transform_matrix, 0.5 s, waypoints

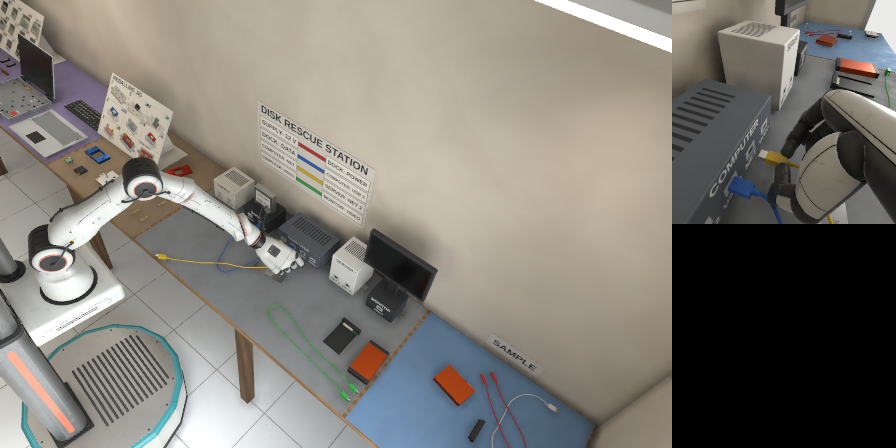R 758 -315 32, 48 4 -87, 14 -99 3, 0, tips 25 52 154, 26 82 156, 9 64 89, -14 61 79, -31 59 72. Base. Camera -63 -1170 1550, 53 43 -73, 71 -69 11
matrix: 0.865 0.138 0.483 0.758 0.135 -0.990 0.042 -0.315 0.484 0.028 -0.875 0.032; gripper: 0.000; thumb: 0.025 0.052 0.154; index: 0.026 0.082 0.156; middle: 0.009 0.064 0.089; ring: -0.014 0.061 0.079; little: -0.031 0.059 0.072
base: 0.000 0.000 0.000

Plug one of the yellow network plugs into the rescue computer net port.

matrix: 0.869 0.132 0.478 0.772 0.128 -0.991 0.041 -0.313 0.479 0.025 -0.878 0.033; thumb: 0.028 0.080 0.138; index: 0.031 0.056 0.139; middle: 0.009 0.063 0.090; ring: -0.014 0.060 0.080
